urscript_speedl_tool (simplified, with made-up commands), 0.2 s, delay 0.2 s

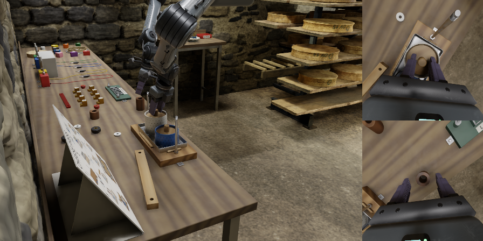R -211 541 1586, -32 95 2, 5 0 100, 66. L -102 518 1253, -27 93 25, 69 0 73, 34. Base. Camera 653, 1 41 91, 100 -1 0

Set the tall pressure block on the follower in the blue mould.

right: speedl(in_tool([-0.032, -0.002, 0.104, 0.00, 0.00, 0.00]), a=5)
right: rq_move(77)
left: speedl(in_tool([-0.041, -0.100, -0.107, -0.10, -0.11, 0.28]), a=5)
left: rq_move(148)
set_base([0.000, 0.000, 0.00])
